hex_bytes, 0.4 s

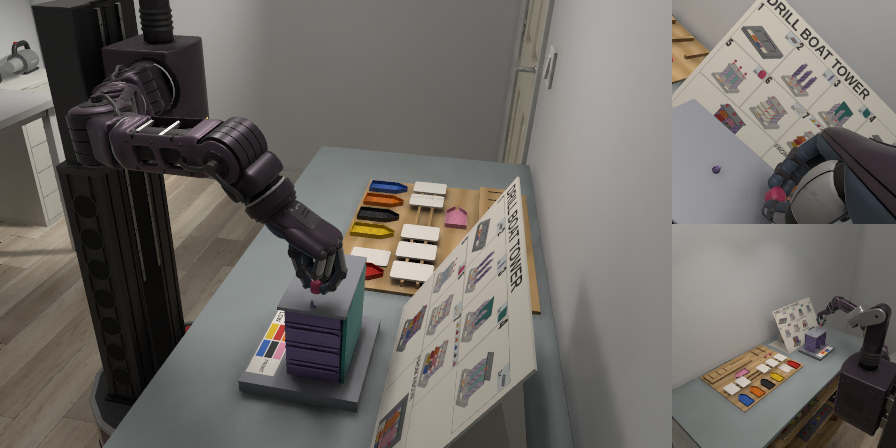R -20 421 631, 0 100 0, 97 0 -22, 9, tips 13 27 104, 20 48 105, 6 49 105, -8 35 49, -18 34 44. Base. Camera 1419, 1 47 88, 100 -1 0

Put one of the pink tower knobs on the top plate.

7B67D5812800800800FFF8027F2807800800800800800800800800800800800800800800800
